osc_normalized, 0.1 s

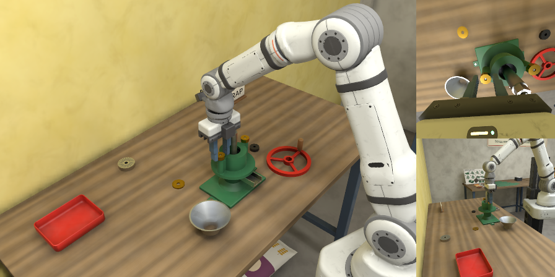R 218 -469 979, 0 1 -100, -98 -21 0, 33. Base. Camera 644 321 1709, -35 -72 -60, -88 46 -3

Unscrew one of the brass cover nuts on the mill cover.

[0.002, 0.000, -0.005, -0.001, 0.003, -0.333, 0.40, 0.000, 0.000, 0.000]
